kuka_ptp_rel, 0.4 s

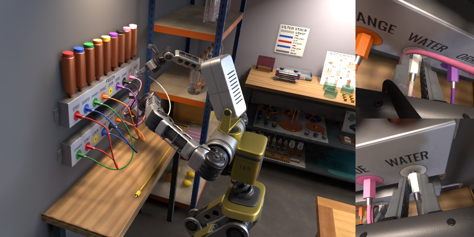R joints 130 44 -108 75 93 -64 -152, 624 -283 384, 75 5 -66, 7 -100 0, 17. L joints 107 -13 -108 57 69 -59 -88, 615 -138 194, 75 -12 -65, 6 -97 25, 17. Torso joints 307. Base. Camera -162 1294 1038, 29 -84 -46, -92 -37 10

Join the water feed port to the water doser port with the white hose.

R: PTP_REL {A1 -0.25, A2 -0.34, A3 0.04, A4 -0.52, A5 0.07, A6 0.09, A7 -0.18}
R: GRIP(0.3)
L: PTP_REL {A1 0.13, A2 -1.12, A3 -1.61, A4 -2.91, A5 2.32, A6 1.07, A7 -2.40}
L: GRIP(0.3)
